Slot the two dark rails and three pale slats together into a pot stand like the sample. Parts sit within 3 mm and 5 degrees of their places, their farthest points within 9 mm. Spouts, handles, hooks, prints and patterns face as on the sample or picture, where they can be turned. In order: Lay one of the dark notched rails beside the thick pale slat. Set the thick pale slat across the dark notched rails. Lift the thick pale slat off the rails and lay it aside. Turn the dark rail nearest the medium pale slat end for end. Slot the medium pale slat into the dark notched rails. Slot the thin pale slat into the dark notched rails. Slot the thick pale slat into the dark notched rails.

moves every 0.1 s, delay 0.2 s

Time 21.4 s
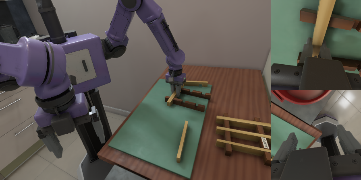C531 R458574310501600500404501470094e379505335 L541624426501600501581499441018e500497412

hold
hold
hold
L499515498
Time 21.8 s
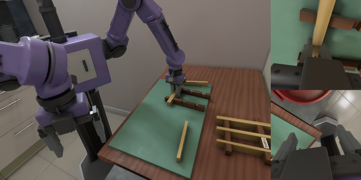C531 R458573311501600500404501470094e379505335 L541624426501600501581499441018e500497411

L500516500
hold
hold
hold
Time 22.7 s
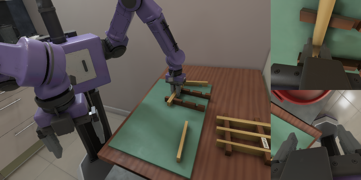C531 R458574310501600500404501470094e379505335 L541624426501600501581500441038e500497412

L498495500500500500500
L498496500
L500494500
L501488500
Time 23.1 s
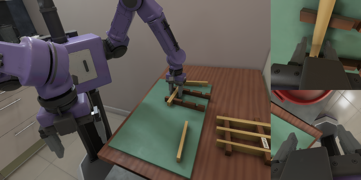C531 R458573310501600500404501470094e379505335 L541623426500600500581500441041e499496412

L501476500
L501465498
L508464490e471492491
L517469480e479499487
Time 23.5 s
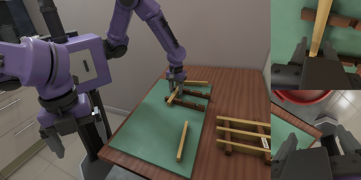C531 R459574310500600500404501470094e379505335 L541618426500600500581500441041e496495412

L527481470e493507484
L533491463e505513484
L535498461e512516485
L533500462e514517486
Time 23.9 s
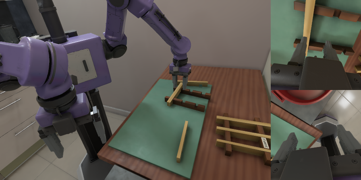C531 R459574310501600500404501470094e379505335 L548608418500600500581500441041e489495407

L527501469
L519500478
L511500488
hold
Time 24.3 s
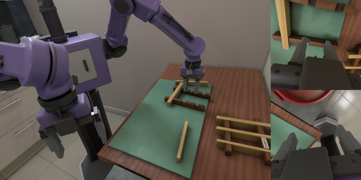C531 R459574310501600500404501470094e379505335 L557608407499600501581501441041e493500403

L501500498
hold
hold
hold
L495501505501500499497
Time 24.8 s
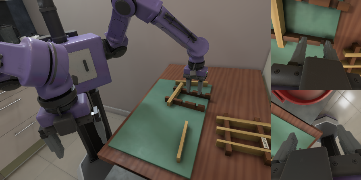C531 R459574310501600500404501470094e379505335 L558608405500600500581500441041e494500403

L489501511
L479501522503501497500
L469502532504501497500
L462503540506501496500
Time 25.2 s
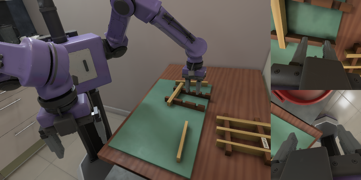C531 R459574310501600501404501470094e379505335 L557609407501600501581500441038e493500403

L460504542506500496500e473490501
L467512536506500496500e484495500
L477520527e500501499
L488527516
